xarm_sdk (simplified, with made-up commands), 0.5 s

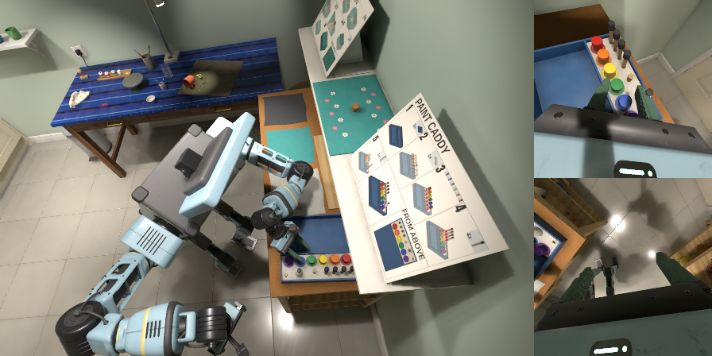R 469 -334 233, 0 0 -100, 0 -100 0, 110. L 546 -1 130, 75 -4 -67, -8 -100 -3, 45. Base. Camera 672 -261 1127, -35 41 -84, 87 48 -12
right.set_servo_cartesian([469.1, -334.1, 233.5, -180.0, 0.0, 0.0])
right.set_gripper_position(850)
left.set_servo_cartesian([545.8, -0.6, 129.5, -177.8, -48.2, -6.0])
left.set_gripper_position(345)
base.move(0.0, 0.0, 0.0)

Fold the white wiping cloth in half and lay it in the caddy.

right.set_servo_cartesian([469.1, -333.9, 233.4, -180.0, 0.0, 0.0])
left.set_servo_cartesian([559.0, 101.6, 121.9, -178.9, -44.7, 8.9])
left.set_gripper_position(376)
